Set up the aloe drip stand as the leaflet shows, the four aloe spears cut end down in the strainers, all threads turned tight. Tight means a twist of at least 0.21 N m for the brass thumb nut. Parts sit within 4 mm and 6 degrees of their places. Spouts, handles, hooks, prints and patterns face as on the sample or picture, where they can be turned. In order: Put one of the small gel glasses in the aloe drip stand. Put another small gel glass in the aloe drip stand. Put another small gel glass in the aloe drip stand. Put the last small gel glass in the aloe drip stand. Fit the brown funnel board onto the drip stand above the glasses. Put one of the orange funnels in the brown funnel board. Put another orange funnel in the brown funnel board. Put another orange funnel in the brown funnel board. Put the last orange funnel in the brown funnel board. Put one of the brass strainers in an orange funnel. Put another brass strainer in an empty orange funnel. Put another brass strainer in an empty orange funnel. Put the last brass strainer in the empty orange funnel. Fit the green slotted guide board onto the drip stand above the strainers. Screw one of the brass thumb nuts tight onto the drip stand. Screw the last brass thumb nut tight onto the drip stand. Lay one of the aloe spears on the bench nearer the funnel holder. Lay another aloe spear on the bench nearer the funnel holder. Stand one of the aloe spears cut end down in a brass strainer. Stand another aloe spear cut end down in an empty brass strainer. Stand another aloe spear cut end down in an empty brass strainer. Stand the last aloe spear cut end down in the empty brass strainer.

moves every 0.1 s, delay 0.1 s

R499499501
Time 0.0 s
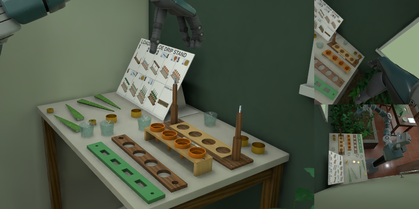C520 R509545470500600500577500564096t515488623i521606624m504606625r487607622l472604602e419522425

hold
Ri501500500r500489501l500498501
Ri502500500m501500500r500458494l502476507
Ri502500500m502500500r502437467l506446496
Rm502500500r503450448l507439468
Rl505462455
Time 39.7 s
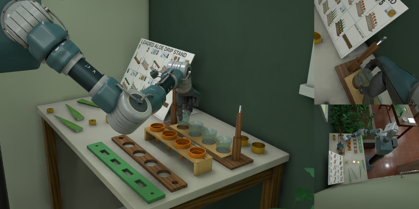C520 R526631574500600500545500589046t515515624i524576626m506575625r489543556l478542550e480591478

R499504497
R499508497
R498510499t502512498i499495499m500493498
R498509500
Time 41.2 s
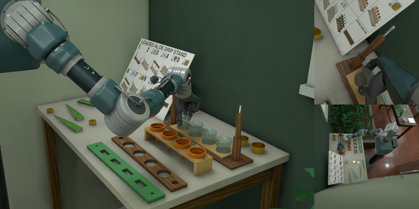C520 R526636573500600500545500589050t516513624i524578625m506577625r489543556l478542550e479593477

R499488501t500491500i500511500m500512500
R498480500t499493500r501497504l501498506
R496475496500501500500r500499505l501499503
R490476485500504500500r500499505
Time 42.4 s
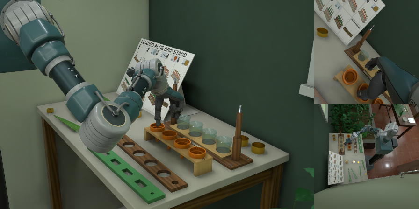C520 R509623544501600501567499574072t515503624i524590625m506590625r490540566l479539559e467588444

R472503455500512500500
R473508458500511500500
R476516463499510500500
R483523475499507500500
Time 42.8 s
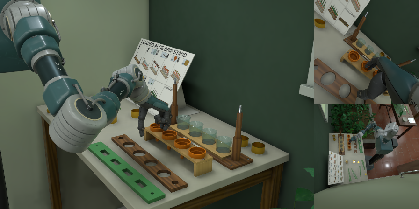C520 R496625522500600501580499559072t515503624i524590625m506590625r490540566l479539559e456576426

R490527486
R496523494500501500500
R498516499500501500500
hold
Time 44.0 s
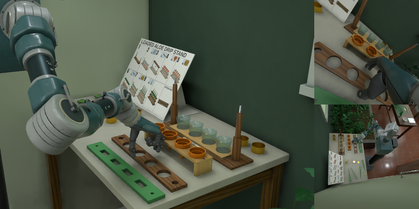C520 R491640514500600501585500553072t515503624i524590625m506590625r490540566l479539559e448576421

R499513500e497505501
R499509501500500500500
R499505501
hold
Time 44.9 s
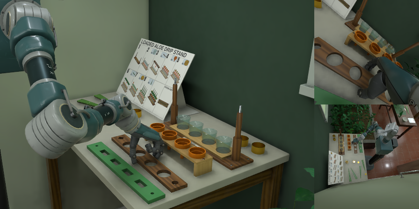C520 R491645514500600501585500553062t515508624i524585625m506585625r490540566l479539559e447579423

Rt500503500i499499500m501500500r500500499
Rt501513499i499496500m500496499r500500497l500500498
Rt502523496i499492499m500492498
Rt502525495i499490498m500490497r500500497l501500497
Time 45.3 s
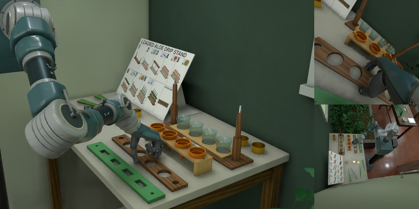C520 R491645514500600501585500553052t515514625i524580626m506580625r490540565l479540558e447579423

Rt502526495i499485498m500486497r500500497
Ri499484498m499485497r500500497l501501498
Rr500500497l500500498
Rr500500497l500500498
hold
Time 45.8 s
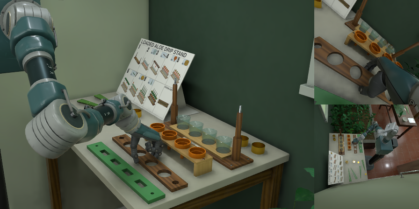C520 R491645514500600501585500553050t515514625i524580625m506580625r490540561l479540555e447579423

R498497500t501527494r500501497l500501498
R498492500
R501483502
R504473504i499486498r500501499l500501499
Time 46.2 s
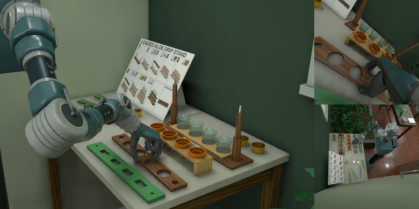C520 R491644514500600500585500553050t515514624i524580626m506580625r490540558l479541552e447578422

R510465509
R519461515
R526461521r499501499l500500499
R530464524500499500500
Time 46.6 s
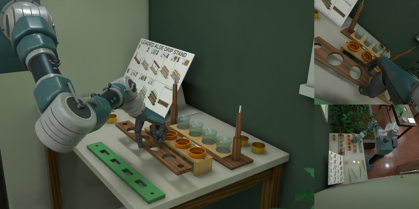C520 R496630517500600500585500553050t515514624i524580626m506580625r490541557l478542552e453576424

R533465525
R534465525
R533465525
R533466525
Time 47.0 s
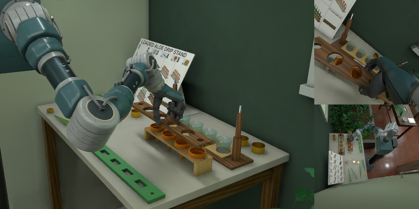C520 R510615528499600500584500554050t515514624i524580626m506580625r490542556l478542551e465581436

R533465526500499499500
R533465525
R532466525
R532466524
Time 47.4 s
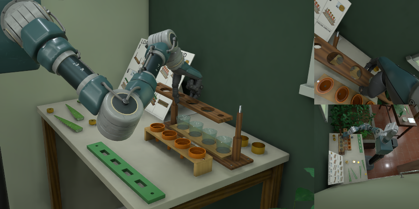C520 R525600539500600500584500555050t515514624i524580626m506580625r490542556l478542551e478582453

R529474522
R524489519
R515502513
R506508505
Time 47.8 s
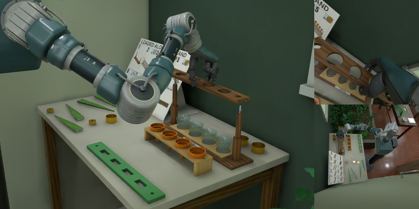C520 R539590548500600500584500555050t515514624i524580626m506580625r490542556l478542551e487578467

R500508501
R499504500
hold
R498499501500499499500
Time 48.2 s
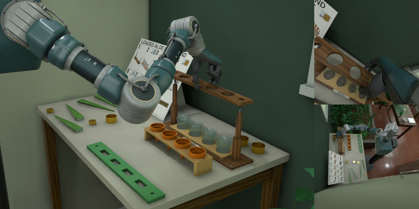C520 R541593549500600500584500555050t515514624i524580626m506580625r490542556l478542551e487579468

hold
R498499500500500500500
hold
R499500500
R499502500
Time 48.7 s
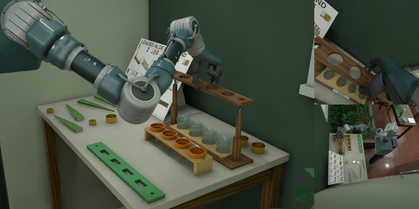C520 R541593549500600500583499555050t515514624i524580626m506580625r490542556l478542551e486579468

R499506500500501500500
R498511500
R498513500
R498512500
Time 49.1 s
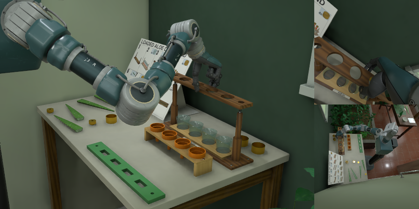C520 R541596549500600500584500554050t515514624i524580626m506580625r490542556l478542551e486581467

R498509500
R499504501
R499500501
hold
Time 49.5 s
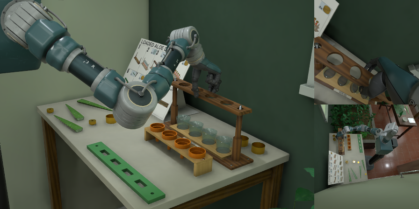C520 R541601549500600500584500554050t515514624i524580626m506580625r490542556l478542551e484582467

hold
R498498500500500499500
R498499500
R498501500
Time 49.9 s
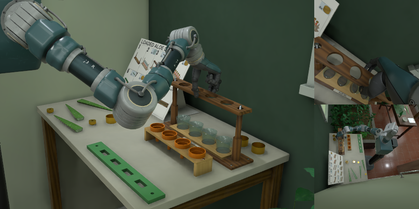C520 R541600549501600500584499554050t515514624i524580626m506580625r490542556l478542551e484582467

R499503501
R499504501
R498504501
R498503500
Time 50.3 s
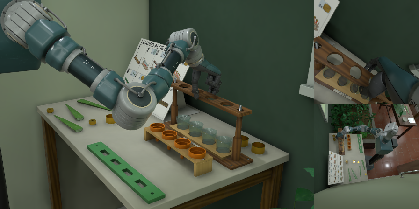C520 R541602549501600500584499554050t515514624i524580626m506580625r490542556l478542551e484583466

hold
hold
hold
R499503501
R499508501t503527495i498486498r500501500
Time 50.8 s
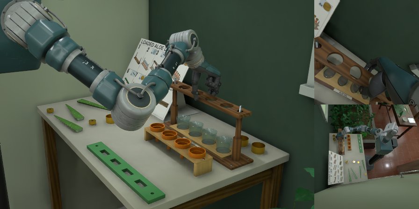C520 R541603549501600500584499554050t515514624i524580626m506580625r490542556l478542551e483583466

R498515500e497502496
R499518500
R499517500
R498512500
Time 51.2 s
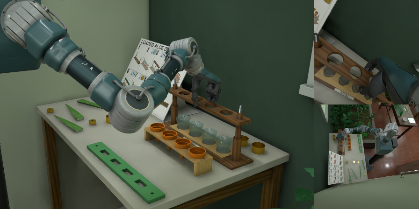C520 R541610549501600500584499555050t515514625i523579626m506579625r490543556l478542551e482585465

R498505500
hold
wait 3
R499502501
R499507501
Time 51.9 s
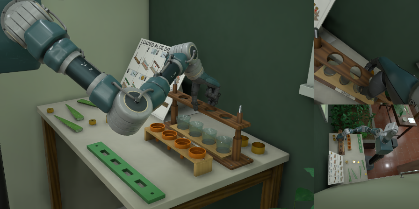C520 R541613549501600500584499555050t515514625i523579626m506579625r490543556l478542551e481586465

R499513501
R499516501
R499516501500500500500
R498514500
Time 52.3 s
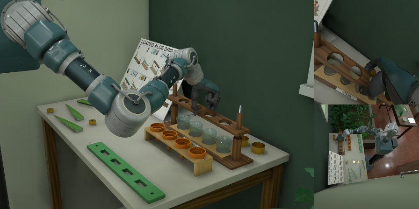C520 R541618549501600500584499555050t515514625i523579625m506579625r490543556l478542551e480588465

R499510500
R499506500
R499502501500500500500
hold
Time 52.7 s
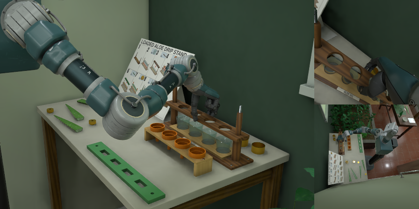C520 R541623549501600501584499555050t515514625i523579626m506579625r490543556l478542551e478589465

hold
Rt501514498i500493499m500493498
R498499500t501500500i500499500m500499500
Rt500499500i500501500m500501500
Rt500499500i500502500m500502500
R499498500t500499500i500502500m500502500
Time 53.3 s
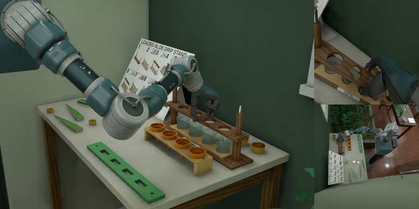C520 R541623550500600501584500555054t515511625i523581626m506581625r490543556l478542551e478589465

R499497500t500498500i500503500m500503500
R499494501t500492500i500508500m500508500r500499502l500499503
R499489500t500491500i500508500m500508500r500498506
R498481497t500494500r500500505l501498506
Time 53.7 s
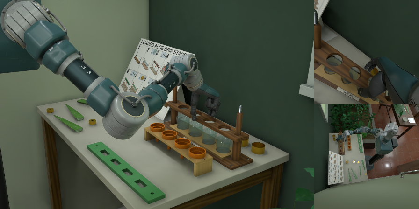C520 R541621550500600501584499555065t515507625i524587626m506587626r490542557l478541552e479589465

R497476491r500499503l501500504
R494481477r500500502
R491491463r500500502l500500502
R489499454t500501500r500500502
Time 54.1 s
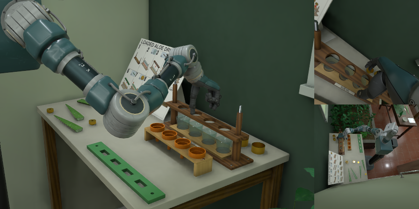C520 R539613542501600500584499555072t515503625i524590626m506590625r490541562l478540557e479586460

R489504451r500500502
R489506451r500500502l501500501
R490507453r500500502
R490507454499499501500r500499501
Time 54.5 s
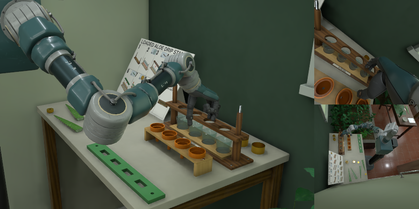C520 R535615521501600501584499555072t515503625i524590626m506590625r490541565l479540559e471579440

R490508457r500499501l500499501
R492513467
R494518479
R497517489
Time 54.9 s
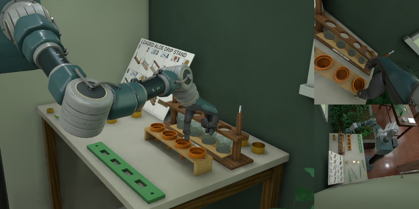C520 R532620504500600500583500555072t515503625i524590626m506590625r490540566l479539560e462568425

R499512496
R499506500
hold
hold
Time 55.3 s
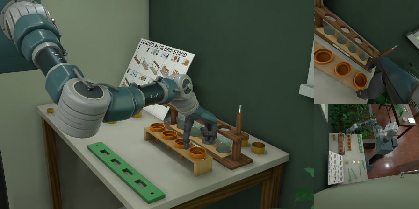C520 R532625502500600500583500555072t515503625i524590626m506590625r490540566l478539560e460567424

R498503500t500501500i500498500m500497500
R499507501t500503500i500496500m500495500
R499512501i500496500
R499515501t500503500i500496500m500495500
R499514500t500503500i500496500m501495500
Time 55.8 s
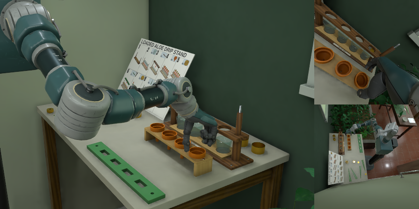C520 R532628502500600500583500555066t515505625i523587626m506586625r490540566l478539560e460569424

R499509500t500503500i500496500m501495500
R498504500t500504500i500495500m500495500
R498501501i500495500m500495500
Rt500504500i500495500m500495500
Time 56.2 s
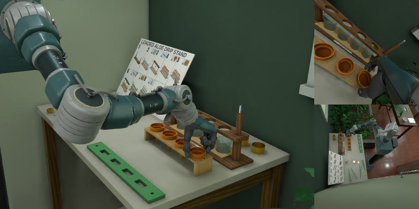C520 R532633502500600500583500555057t515509625i523582626m507580625r490540566l478539560e459571425

Rt500504500i500495500m500499500
Rt500504500i500495500
Rt500504500i500495500
Ri500499499m500497499
